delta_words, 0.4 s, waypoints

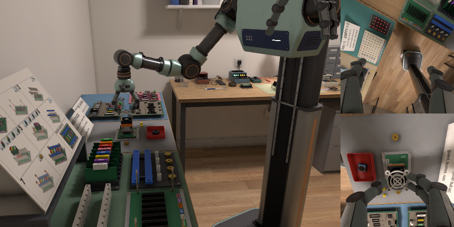R -202 404 1206, 0 100 -1, -100 0 -10, 42, tips 0 -30 146, 12 29 147, -12 29 146. L 271 31 626, 0 100 0, -48 0 88, 126, tips 0 75 145, 12 -74 147, -12 -74 147. Base. Camera 526, 0 33 94, 100 0 0

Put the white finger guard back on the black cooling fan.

R down 3 tipaway 0 close 15t500505499i500496499m500497500 L right 0 B500500500
